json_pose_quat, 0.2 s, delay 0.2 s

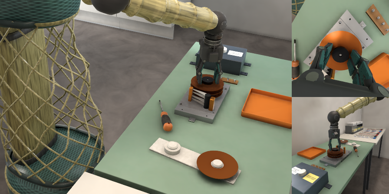R 785 -2 915, 0 0 -100, 89 46 0, 56. Camera 1088 -1362 1701, -32 78 -54, 92 40 3
{"arm": {"position": [0.785, -0.002, 0.915], "rotation": [0.000, 0.521, 0.854, 0.001], "gripper": 0.056}}

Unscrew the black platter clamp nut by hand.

{"arm": {"position": [0.784, -0.001, 0.914], "rotation": [0.000, 0.624, 0.781, 0.001], "gripper": 0.036}}
